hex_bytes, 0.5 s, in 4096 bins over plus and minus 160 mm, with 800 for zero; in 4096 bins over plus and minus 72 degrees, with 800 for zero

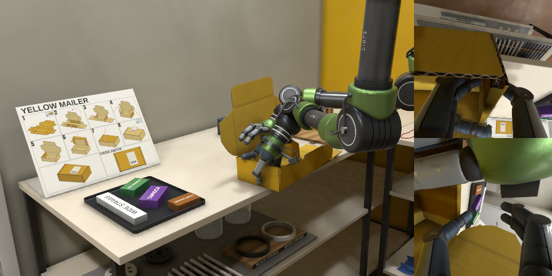R 100 391 1204, -73 29 -62, -1 -91 -41, 50, tips 0 -28 144, 12 39 146, -12 39 147. L 148 482 1180, -25 94 24, -70 0 -72, 4, tips 0 13 143, 12 -8 143, -12 -8 144. Base. Camera 1306, -1 28 96, 100 5 0

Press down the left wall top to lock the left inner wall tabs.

8088037FA8008008003FC8007857E28008008008008008008037FF7FC800800800FFF800800800800800800800800800800800800
